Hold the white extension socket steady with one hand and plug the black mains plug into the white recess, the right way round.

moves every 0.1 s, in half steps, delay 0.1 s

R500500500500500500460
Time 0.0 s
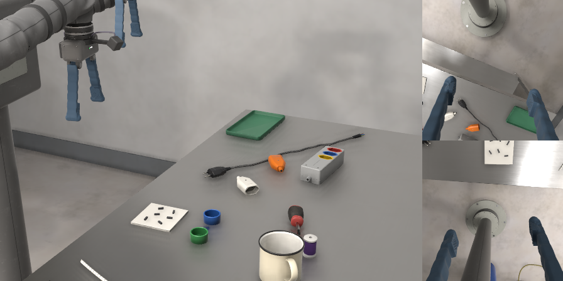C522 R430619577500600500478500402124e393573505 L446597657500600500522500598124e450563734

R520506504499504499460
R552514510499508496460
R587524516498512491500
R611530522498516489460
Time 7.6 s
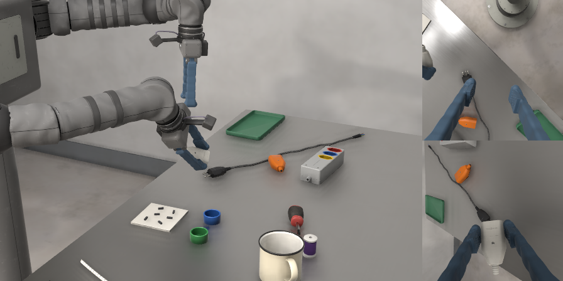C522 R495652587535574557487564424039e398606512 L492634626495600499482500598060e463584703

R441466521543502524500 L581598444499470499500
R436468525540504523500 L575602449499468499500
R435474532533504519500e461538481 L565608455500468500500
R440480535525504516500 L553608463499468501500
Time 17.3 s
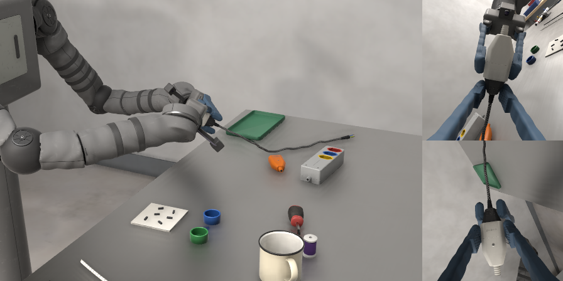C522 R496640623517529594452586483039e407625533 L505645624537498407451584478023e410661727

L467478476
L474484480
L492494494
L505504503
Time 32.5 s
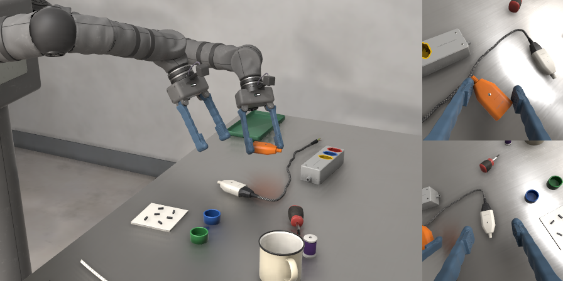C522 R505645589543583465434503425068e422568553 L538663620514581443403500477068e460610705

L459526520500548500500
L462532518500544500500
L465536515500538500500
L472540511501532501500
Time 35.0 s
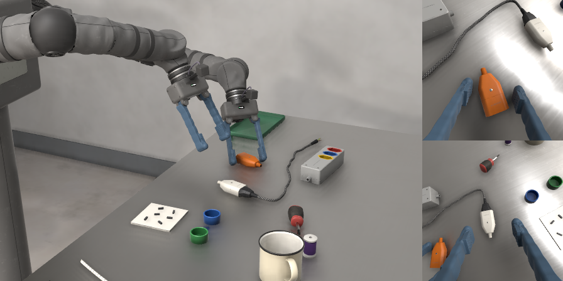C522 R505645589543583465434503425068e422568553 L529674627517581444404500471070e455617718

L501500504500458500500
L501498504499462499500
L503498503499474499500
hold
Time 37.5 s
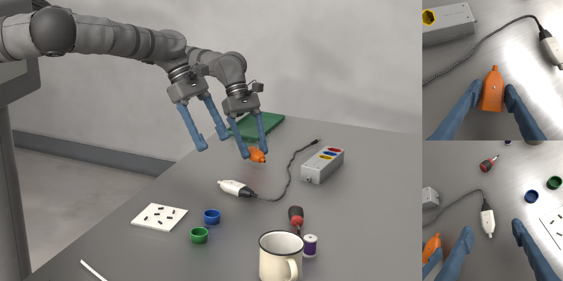C522 R505645589543583465433503425068e422568553 L536669626522581446408499462039e456615714

L539508492499538499500
L533516492500532497500
L526524493499526499500
L517528495501518499500
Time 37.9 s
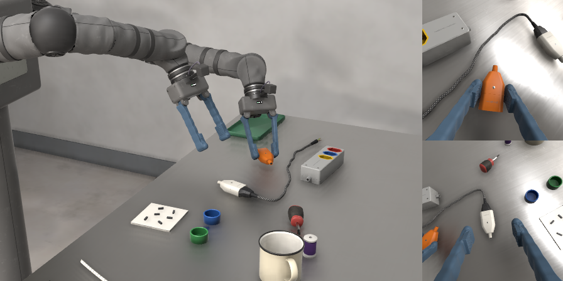C522 R505645589543583465433503425068e422568553 L542671625511581442402500481039e460612700

L511522498501510499500
hold
hold
hold
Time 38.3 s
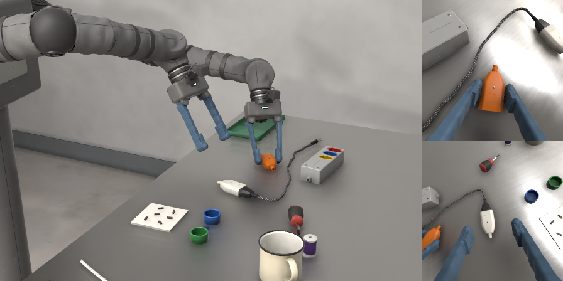C522 R505645589543583465434503425068e422568553 L543674625509581442401500485039e461611694

hold
L500500500500500500513
hold
hold
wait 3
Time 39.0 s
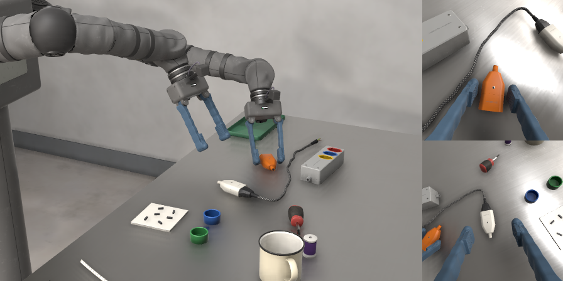C522 R505645589543583465434503425068e422568553 L543674625509581442401500485052e461611694

L498484513
L495456534
L483426553
L465408563
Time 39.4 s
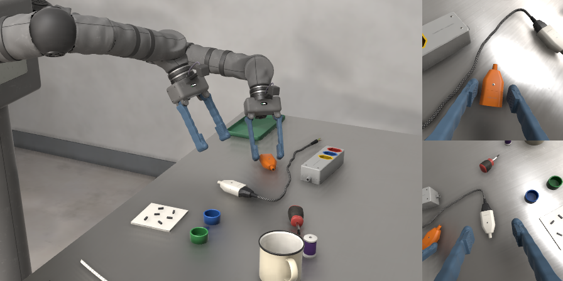C522 R505645589543583465434503425068e422568553 L542668629509581442401501485052e461610702

L446404559
L432410553499502501500
L428422543
L433436536
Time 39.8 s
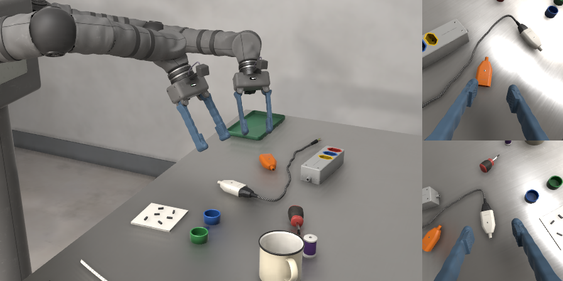C522 R505645589543583465434503425068e422568553 L533653638510581442401501485052e457605722

L449454524
L471474513
hold
hold
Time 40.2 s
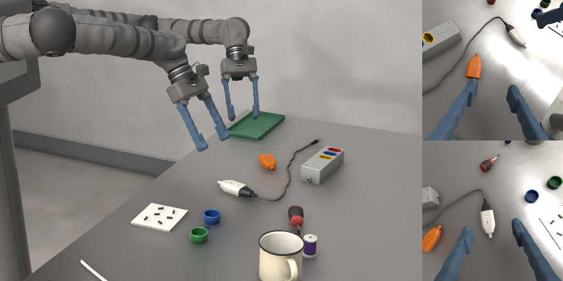C522 R505645589543583465434503425068e422568553 L526647641509581442401501486052e454603729

hold
hold
L500500500
hold
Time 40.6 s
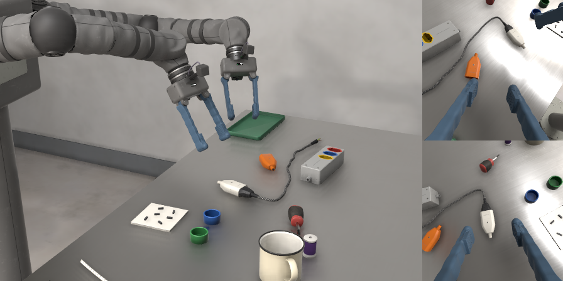C522 R505645589543583465434503425068e422568553 L526647641508581442401500486052e454603729

hold
hold
hold
hold
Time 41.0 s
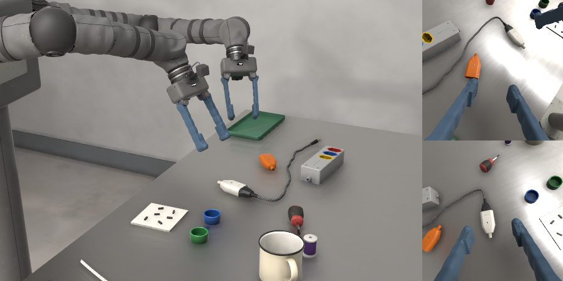C522 R505645589543583465434503425068e422568553 L526647641508581442401500486052e454603729

hold
hold
hold
hold
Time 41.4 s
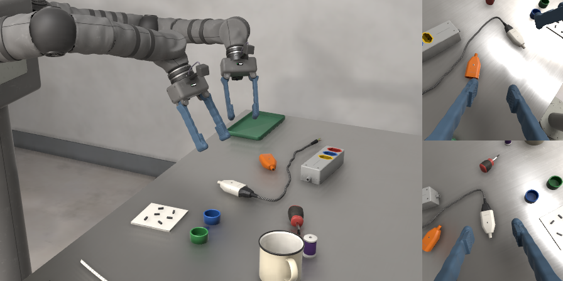C522 R505645589543583465434503425068e422568553 L526647641508581442401500486052e454603729

done
